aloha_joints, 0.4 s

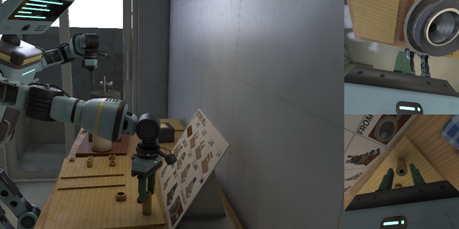R joints 108 41 -100 35 -81 80 -157, 617 -510 875, -2 0 -100, -49 -87 1, 44. L joints 123 69 -77 126 105 -105 59, 372 315 1082, 1 1 -100, -1 -100 -1, 0. Torso joints 436. Base. Camera 576 -1444 1358, 12 96 -24, 99 -11 3
[2.144, 1.208, -1.348, 2.208, 1.837, -1.841, 1.025, 0.00, 1.881, 0.714, -1.749, 0.617, -1.421, 1.389, -2.734, 0.40, 0.436, 0.000, 0.000, 0.000]

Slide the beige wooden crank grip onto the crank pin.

[2.144, 1.208, -1.348, 2.207, 1.837, -1.841, 1.024, 0.00, 1.853, 0.707, -1.745, 0.605, -1.421, 1.356, -2.738, 0.40, 0.436, 0.000, 0.000, 0.000]
